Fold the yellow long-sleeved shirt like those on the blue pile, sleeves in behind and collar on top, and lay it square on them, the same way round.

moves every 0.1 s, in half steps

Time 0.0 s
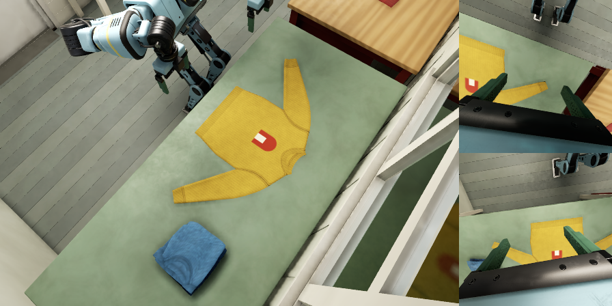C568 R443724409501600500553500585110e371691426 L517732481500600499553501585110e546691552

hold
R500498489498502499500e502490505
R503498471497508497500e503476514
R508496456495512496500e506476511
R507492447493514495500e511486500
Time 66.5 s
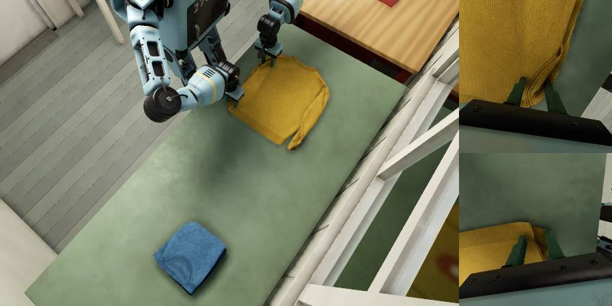C568 R491793424504600497420505560038e437710376 L532793477507600495421509561039e570719542

R500506500500500500503 L500506500
R501506498 L500506500
R501506498 L502506501
R500506500 L502506501
R500504500 L500504500
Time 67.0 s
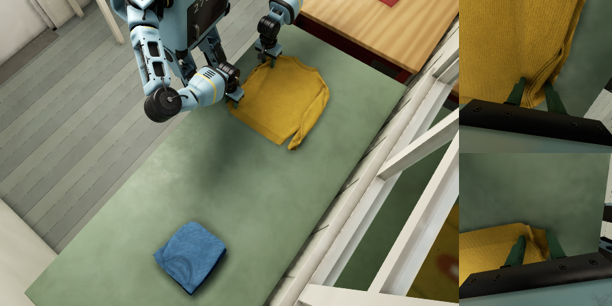C568 R491795424504600497420505560040e438711376 L532795477507600495421509560039e570720542

hold
R500502500 L500502500
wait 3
L501502498
R500504500 L501504498
hold
R500504500 L500506500
hold
R500506500500500500496 L500504500500500500497
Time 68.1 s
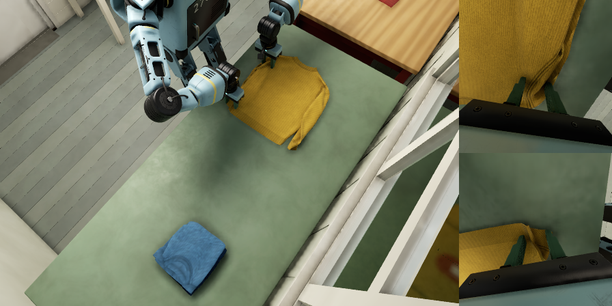C568 R491795424504600497420505560040e438711376 L532795477507600495421509561038e570720542

R503504499 L503504499
R503504497500502500493 L503504497498500499495
L506504496
R503504497500500500496 L505504498500500500496
R504504495 L505504498
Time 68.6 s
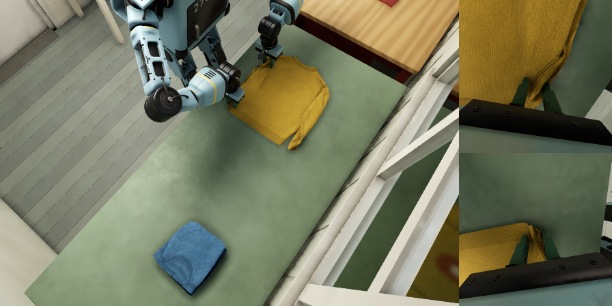C568 R491795424504600497421505561028e438711376 L533795477506600495421508561028e570720542

R504504495500500500496 L506504496501500498496
R504504495
R503504497498500499496 L505506498498500499496
R504506495 L506506496
R502506496500500500496 L505504498501498498495
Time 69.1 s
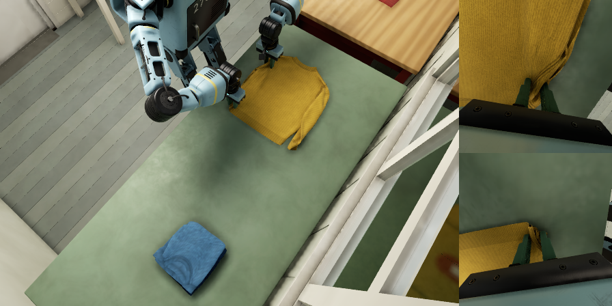C568 R492795423505600496421506560017e438711376 L533795476507600494421509561016e570720542

R504504495 L505504498
R503504497499500502495 L506504496500500500496
R503506497
R502506496500500500497 L505504498500500500496
R503504497 L505506498
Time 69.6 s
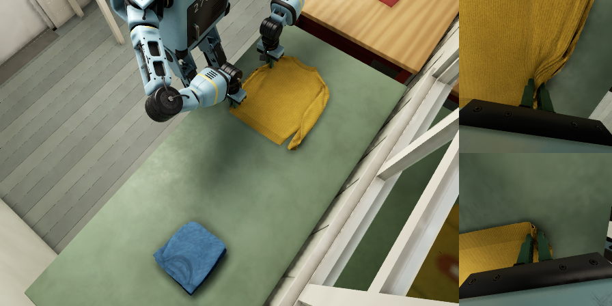C568 R493795423505600496420506560010e438710376 L534795476507600495421509561008e570720542

R503504497500500500497 L505504498501500498497
R504506495 L506504496
L506506496
R504504495
L505504498
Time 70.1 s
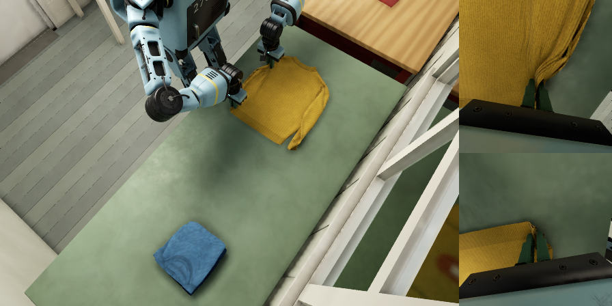C568 R494795422505600496420506560007e439710376 L535795475507600495421509561005e570720541

L505504498500500500490
L505506498
R501506498
hold
L504504500
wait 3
R502502496501500503500 L503502499502498501500
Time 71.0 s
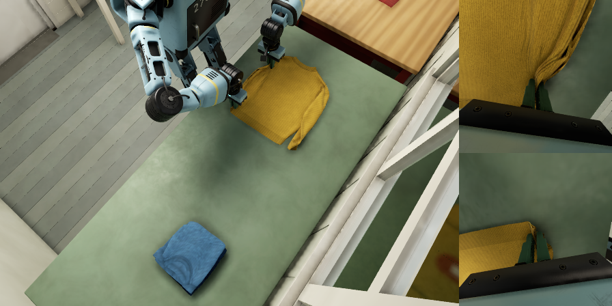C568 R494795422505600496420506560007e439710376 L535795475507600495421509561005e570720541

R502496496505500504500 L503498499503498503500
R504492495504500506500 L504494500504500506500
R504488495505502509500 L504490500506500507500
R505486498507500509500 L502486501507498509500
R506484496509500510500 L502486501508498512500
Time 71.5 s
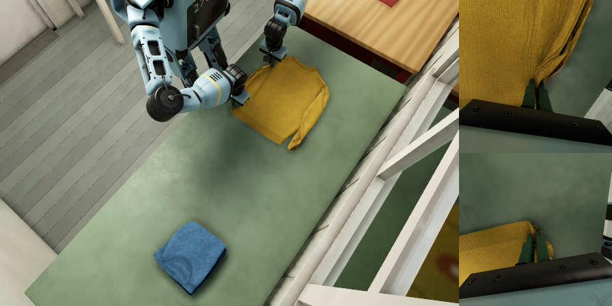C568 R495792421498600501421498561006e440708376 L536793475501600499420501560005e570718541

R507484494509500510500 L504486500508500512500
R507486494510500513500 L504486495510500513500
R509486495512500514500 L505484493512500514500
R509484493512500514500 L508484492511500515500
R513486490511500515500 L510484491513500516500
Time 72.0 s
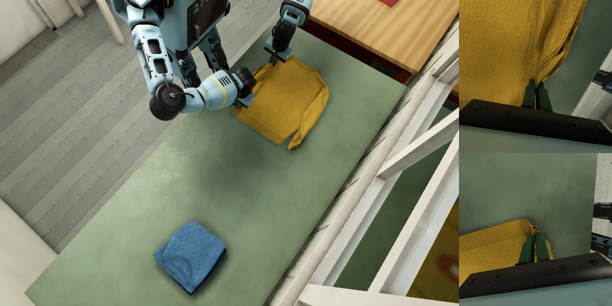C568 R497788420486598511422483560006e443706376 L537788474488599509421486560005e571716539

R513488490511500515500 L512486492513500516500
R512490492511500515500 L515488491513500516500
R513492490513500516500 L515490489512500518500
R514496488513500516500 L515494489512500518500
R514500488513500516500 L515498489513500516500
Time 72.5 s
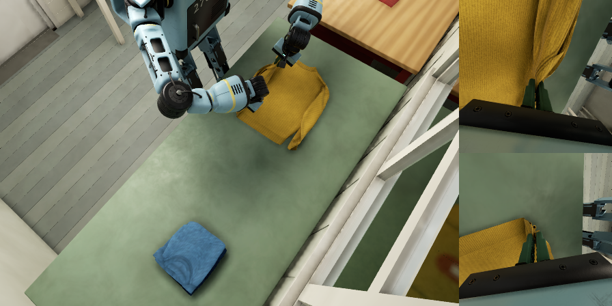C568 R500785417472593522426464557006e448706378 L541785471473594520425466557005e570715534

R515502489513500516500 L515500489513500516500
R516502487511500515500 L516500487513500516500
R516502487511498515500 L516500487513500516500
R514504488509498515500 L515502489512500514500
R510506491509500515500 L512504492512500514500
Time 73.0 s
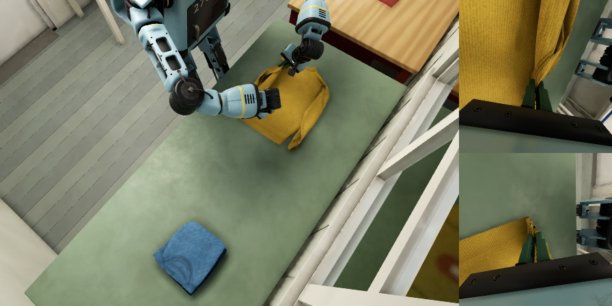C568 R504786413458585532432447551006e457710383 L546785467459586531431449552005e566717525

R509506493510500513500 L509506493510500513500
R509508495508500512500e528508522 L507508494510500513500
R506510496507500509500e528508522 L506510496509500510500
R504512495507500509500e522512520 L505512498507502509500
R501514498505500509500 L503514499505500509500
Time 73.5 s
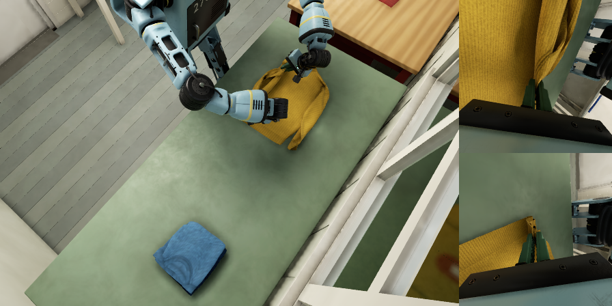C568 R507788412449577539439436547006e464713389 L548787466450578538438437547005e561719517

R500514500504500506500 L501512498506500507500
R503506499503500503500 L503506499505500504500
R501504498
hold
L500502500
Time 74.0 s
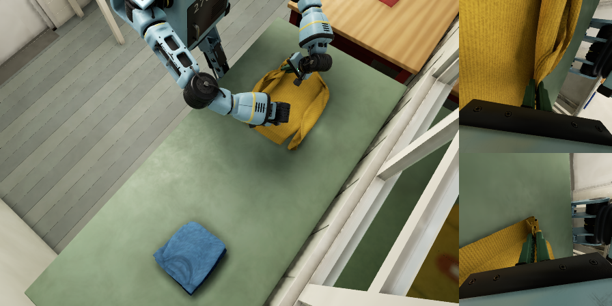C568 R507790412447574541441433545006e466715391 L548789466447575540440434545005e559720514

hold
hold
hold
hold
R500500500502500501500
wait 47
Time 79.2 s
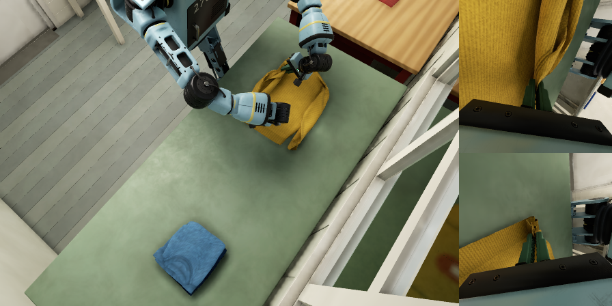C568 R507790412447574541441433545006e466715391 L548790466447575540440434545005e559720513

R500500500497500497500 L500500500497500497510
R502500501493500491506 L501500498494500493507
R502500501491500490500 L501500498493500491500
R501500498493500491508 L501502498493500491506
R503500499493500491500 L500502500493502491500
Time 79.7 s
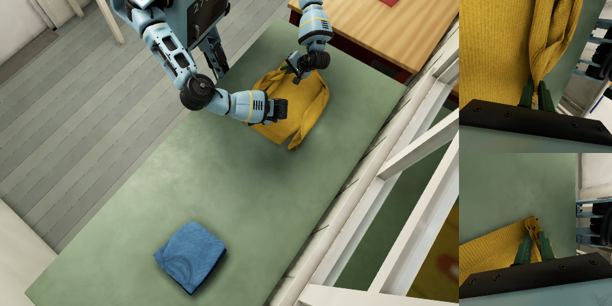C568 R507790412452579537437439548018e463713388 L548790466452580536436440548012e561720517

R503500499491500490500 L503502499493502491507
R506502496490500487500 L507502494490500487500
R511504489488500482503 L513504490485500483500
R515504489486500481500 L515504489484500480500
R515504489486500481500 L514504488486500481503
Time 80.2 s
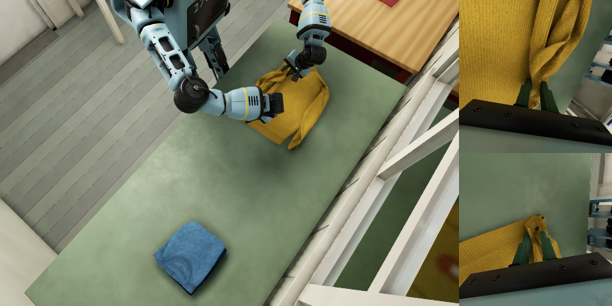C568 R509791410464589528429454554021e459711385 L550791464464589528429455554019e565718522

R515506489484500480500e486484488 L514506488486500481500
R515504489486500481500e488484488 L516504487485500483500
R515502489489500485500e490490492 L516502487486500486500
R515502489492500488503e495494496 L515502489491500490500
R516500487493500491500 L515500489493500491500
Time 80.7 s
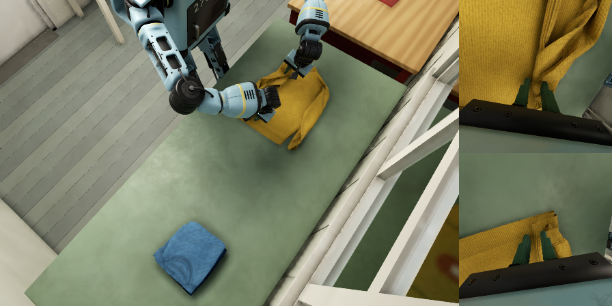C568 R514792407478596517423472558021e457708382 L554792461478596517424472559022e567716525

R516500487493500491500 L516500487493500491503
R515502489493500491500 L516500487493500491500
R515500489493500491500 L516500487493500491500
R516500487493500491500 L515500489493500491500
R514498486493500491504 L515498489493500491500
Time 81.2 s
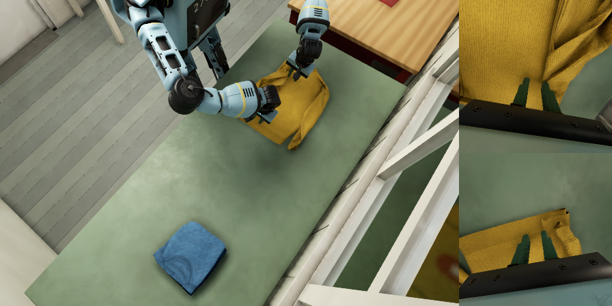C568 R518792404487599510421483559024e456707382 L559792457487599510422483560025e567714525

R510484491494502493500 L512484492495500491500
R506470496494500493506 L506472496494500493505
R505464498494500493500 L503466497494500493500
R502466496494500493500 L501466498494500493500
R485464485496500494500 L492468503496500494500
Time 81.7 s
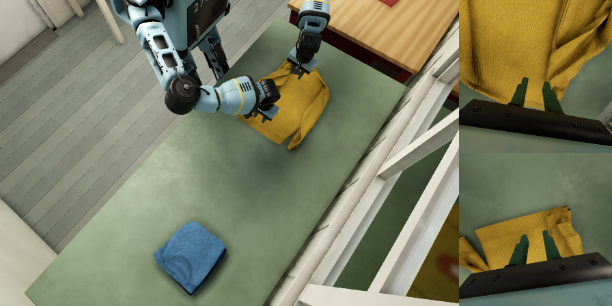C568 R520785402493600505421491560030e454703379 L561785456493600505421491561030e570710528

R467462475498500495500 L480470507497500497500
R458462472e450468475 L472472510497500497500
R457460473497500497500 L471472512497500497500
R459460474 L474472511497500497500
R459462474497500497500 L476472512497498497500
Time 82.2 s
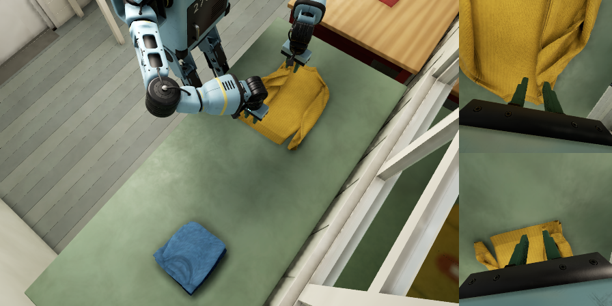C568 R509773395498600502421497561030e440695373 L554776458498600501421497561030e572707532

R459460472497500497500 L473472513499500497500
R461464475 L474474511499500497500
R476478484498500499500 L485484505
hold
hold
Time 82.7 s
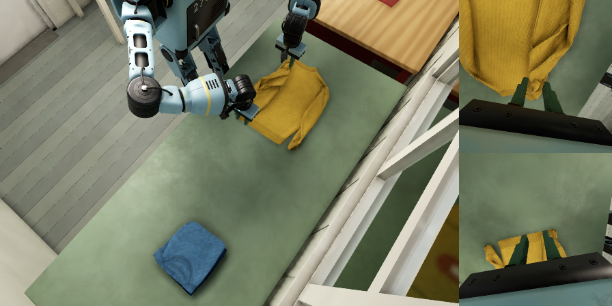C568 R501766390500600500420500561030e429691371 L549771460500600500420500560030e573705533

hold
R509498495 L486500496e499494491
R518498488 L473500493
R527498483 L467502491
R533498479 L463504489
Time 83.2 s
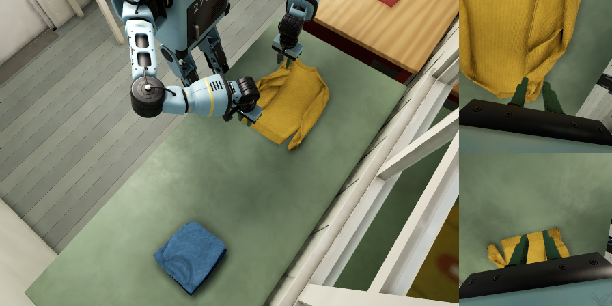C568 R504766388499600500421499561030e432691371 L545771459500600500420500561030e572705530

R535498478 L460506488
R538498477 L457508484
R539498475e532496507 L455510483
R539496473e534494507 L456512482
R542496472501500498500e535498510 L457514482498500499500
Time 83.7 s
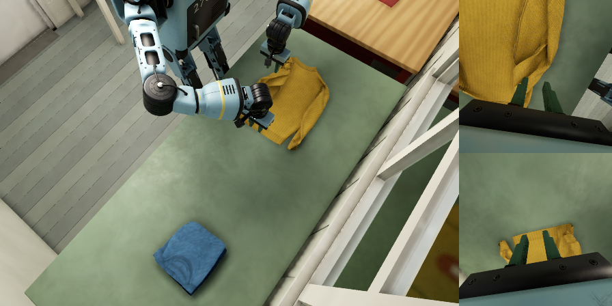C568 R515765381499600500420499561030e441691373 L533774455500600500420499561030e569708522

R542496472 L459516483
R539496475 L462518482
R538498477 L464524483
R535498478 L468524484
R533498479 L471526486
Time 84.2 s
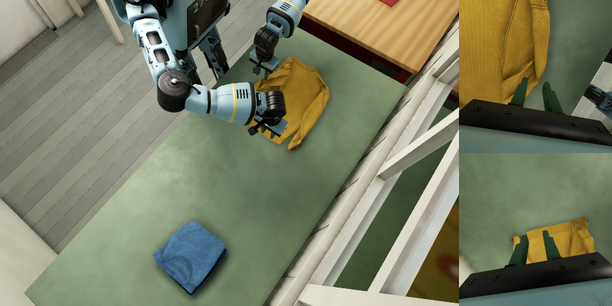C568 R526764374500600501420499561030e451692376 L522780450500600500420500560030e563712515

R527498481 L478524486
R521498485 L480518490500502500500
R512500492 L490510494
L496504498500500500500
hold
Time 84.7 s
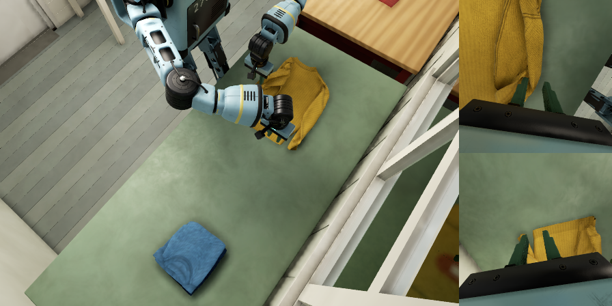C568 R531764371500600501420499561030e456693379 L518784448500600500421500561030e560715511

hold
L499504497499500497500
L497510497497500497500
L497514497497500497500
L497516497497500497500
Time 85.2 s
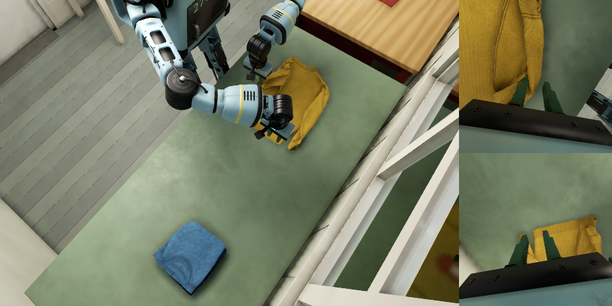C568 R531764371500600501421500561030e455693379 L518786447502600498421503561030e559715511

L497518497496500494500
L497520497496500494500
L495518496495500496500
L495516496495500496500
L497514497495500496500
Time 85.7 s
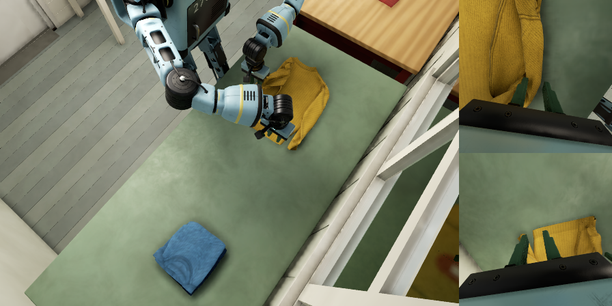C568 R531764371500600501421500561030e455693379 L517791446507600494421509561030e557718510

L499512497497500497500
L498508499
hold
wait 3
L500502500
L500504500
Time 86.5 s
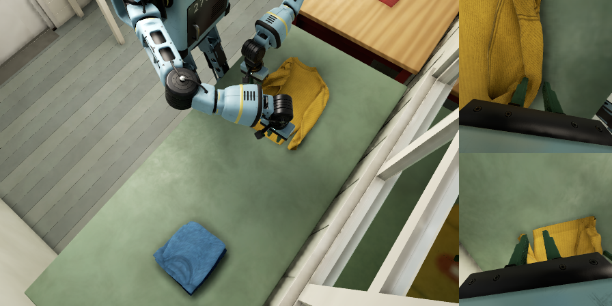C568 R531764371500600501421500561030e455693379 L516792446508599493421511560030e557719510

L500506500
L500506500
L501504498
L501504498
L500506500
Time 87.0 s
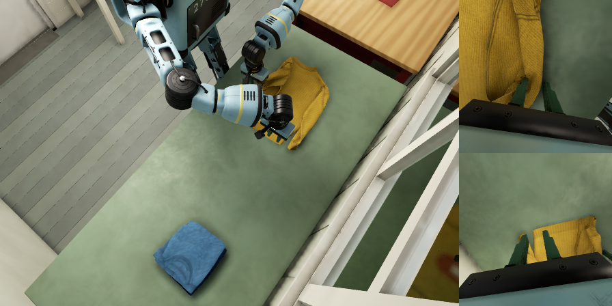C568 R531764371500600501421500561030e455693379 L517794446508599493421510560030e556720510

L500506500
L502504501
L502504501
L500506500
L501506498
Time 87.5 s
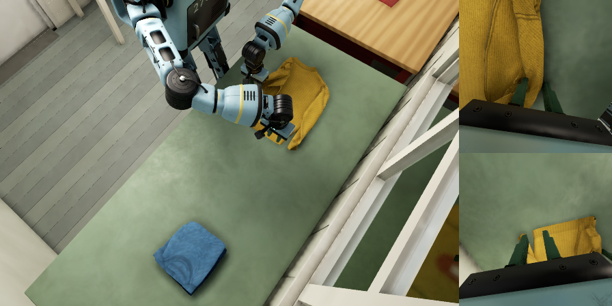C568 R531764371500600501421500561030e455693379 L517795446508599493421511560030e556720510

L500506500
L500506500500500500496
L503506499
L503506499500500500492
L503504497
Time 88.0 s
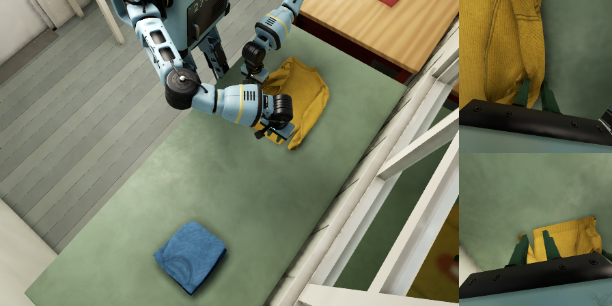C568 R531764371500600501421500561030e456693379 L517795446508599493421511561023e556720510

L503504497500498500496
hold
L503504499502500501496
hold
L503504499500500500496
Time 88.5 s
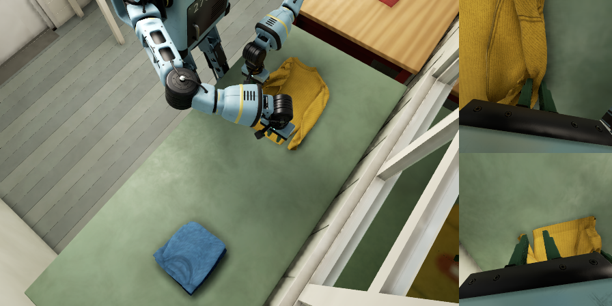C568 R531764371500600501421500561030e455693379 L517795445508599494421510560015e556720510

L504504500
L503504499500500500497
L503504497
L503504499502500501497
L504504500
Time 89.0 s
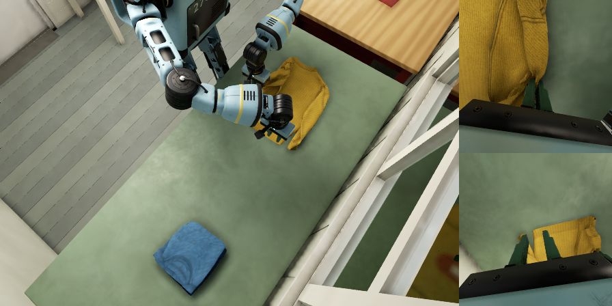C568 R531764371500600501421500561030e455693379 L518795445508599493421511560005e556720510

L503504497
L505504498
hold
L503504499501500498490
hold
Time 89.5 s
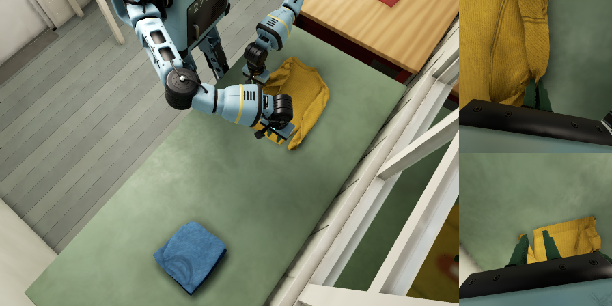C568 R531764371500600501421500561030e455693379 L519795444508599494421510560004e556720509

L503506499
hold
L502504501
hold
hold
L502504501500500500500
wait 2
L502498501502500501500
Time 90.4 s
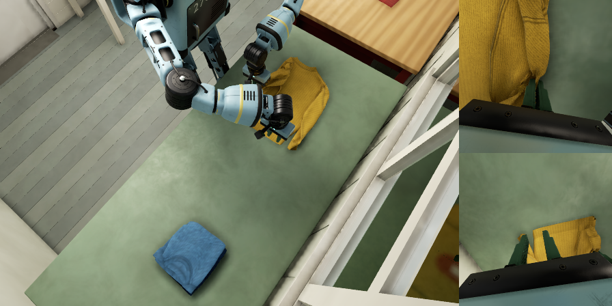C568 R531764371500600501421500561030e455693379 L519795444508599493421511560004e556720509

L502490501501500503500
L503484499503500503500
L503480499503500503500
L503478497503500503500
L504478495504500506500
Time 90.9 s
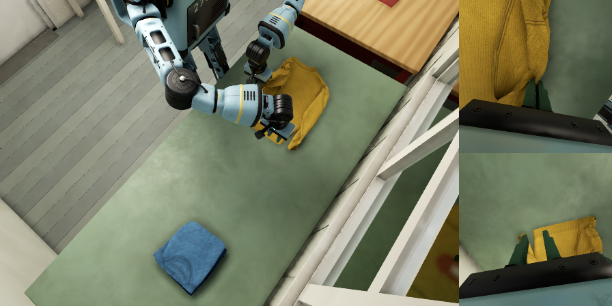C568 R531764371500600501421500561030e455693379 L519791444506600496421507561004e557717509

L510480491505500509500
L515482489507500509500
L520482484509500510500
L523482481509500510500
L525488480507500509500
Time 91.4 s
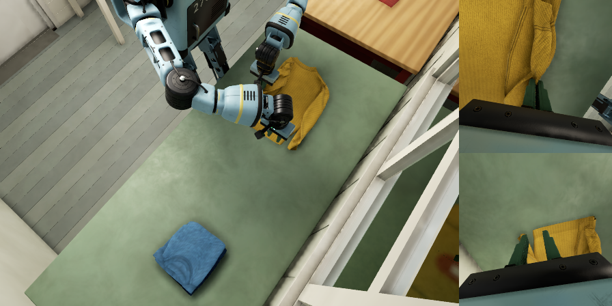C568 R531764371500600501421500561030e455693379 L524785440497600502421496561004e558715508

L528492479507500509500
L528498479507500509500
L528502479507500509500
L526506478507500509500
L525506480506500507500
